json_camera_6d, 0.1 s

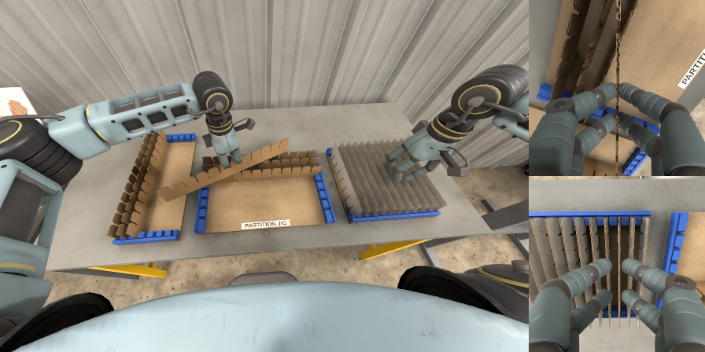R 355 -13 473, 0 55 84, -100 6 -4, 9, tips 19 -12 131, 19 13 131, -19 13 131, -19 -13 131. L -106 -45 551, -1 54 84, 47 74 -48, 0, tips 19 7 130, 19 -6 130, -19 -6 130, -19 7 130. Base. Head -4 57. Camera 593, 0 -54 -84
{"right": {"position": [0.355, -0.013, 0.473], "rotation": [0.078, 0.836, -0.543, -0.997, 0.064, -0.045], "gripper": 0.009, "thumb": [0.019, -0.012, 0.131], "index": [0.019, 0.013, 0.131], "middle": [-0.019, 0.013, 0.131], "ring": [-0.019, -0.013, 0.131]}, "left": {"position": [-0.106, -0.045, 0.551], "rotation": [0.880, -0.395, 0.263, 0.475, 0.740, -0.477], "gripper": 0.000, "thumb": [0.019, 0.007, 0.130], "index": [0.019, -0.006, 0.130], "middle": [-0.019, -0.006, 0.130], "ring": [-0.019, 0.007, 0.130]}, "base": [0.000, 0.000, 0.000], "head": [-0.070, 0.997]}

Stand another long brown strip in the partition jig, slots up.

{"right": {"position": [0.355, -0.013, 0.473], "rotation": [0.078, 0.836, -0.543, -0.997, 0.063, -0.046], "gripper": 0.009, "thumb": [0.019, -0.012, 0.131], "index": [0.019, 0.013, 0.131], "middle": [-0.019, 0.013, 0.131], "ring": [-0.019, -0.013, 0.131]}, "left": {"position": [-0.056, -0.041, 0.549], "rotation": [0.960, -0.236, 0.153, 0.281, 0.804, -0.523], "gripper": 0.000, "thumb": [0.019, -0.003, 0.125], "index": [0.019, 0.011, 0.121], "middle": [-0.019, 0.011, 0.122], "ring": [-0.019, -0.010, 0.121]}, "base": [0.000, 0.000, 0.000], "head": [-0.071, 0.997]}
